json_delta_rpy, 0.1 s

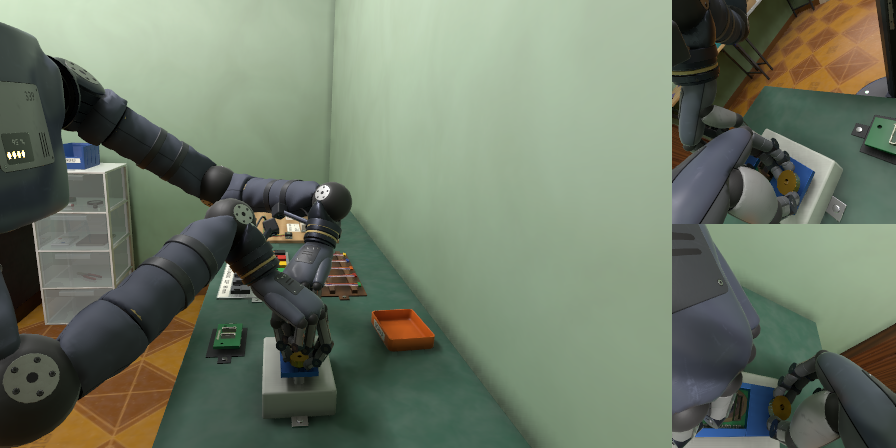R 510 -47 88, -1 0 -100, 95 -32 -1, 20, tips 16 29 124, 23 63 125, 6 64 125, -10 40 63, -21 39 57. L 501 73 88, 0 0 -100, 45 89 0, 20, tips 14 -30 124, 24 -66 125, 6 -64 125, -10 -40 64, -21 -39 58. Base. Camera 519 -660 446, 6 97 -24, 100 -5 4

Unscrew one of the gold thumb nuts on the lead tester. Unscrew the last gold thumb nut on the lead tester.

{"right": {"position": {"x": -0.4, "y": -0.1, "z": 0.2}, "rotation": {"roll": -0.1, "pitch": 0.0, "yaw": 11.5}, "grip": 0.05, "thumb": {"thumb_x": -0.2, "thumb_y": 1.7, "thumb_z": -0.9}, "ring": {"ring_x": 0.1, "ring_y": -0.1, "ring_z": -1.4}, "little": {"little_x": -0.3, "little_y": 1.0, "little_z": -1.2}}, "left": {"rotation": {"roll": 0.1, "pitch": 0.0, "yaw": 11.6}, "grip": 0.04, "index": {"index_x": 0.0, "index_y": 1.1, "index_z": 0.0}, "middle": {"middle_x": 0.2, "middle_y": 0.9, "middle_z": -0.2}, "ring": {"ring_x": 0.0, "ring_y": 0.0, "ring_z": -1.3}}}
